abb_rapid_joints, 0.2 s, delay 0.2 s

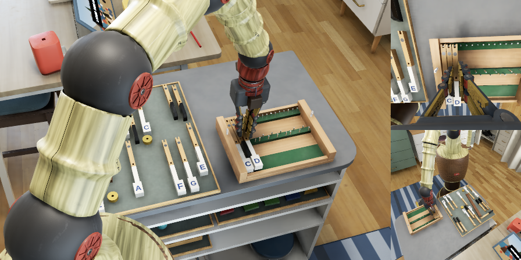R joints 30 42 31 73 1 34 132, 588 -323 782, 0 1 -100, 29 -96 -1, 11. Torso joints 252. Base. Camera -278 -196 1754, 66 1 -75, 2 -100 1
MoveAbsJ [30.3,42.0,30.7,73.1,1.0,34.3,131.7], vmax, fine, tool0;
g_MoveTo 11.5;
Set_torso [251.9];
Set_base [0.0,0.0,0.0];

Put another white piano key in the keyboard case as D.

MoveAbsJ [30.4,42.1,30.8,73.1,1.0,34.2,131.7], vmax, fine, tool0;
g_MoveTo 26.6;
